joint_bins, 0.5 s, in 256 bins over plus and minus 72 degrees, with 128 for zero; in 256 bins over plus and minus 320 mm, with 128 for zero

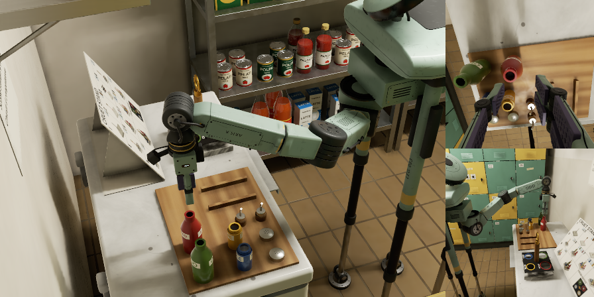R joints -50 112 78 63 75 111 -11, 793 157 206, -1 -1 -100, -13 -99 1, 45. Torso joints 610. Camera 982 1162 1181, -21 -74 -64, -95 31 -4

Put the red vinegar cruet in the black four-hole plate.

126 125 130 130 130 124 120 96 128
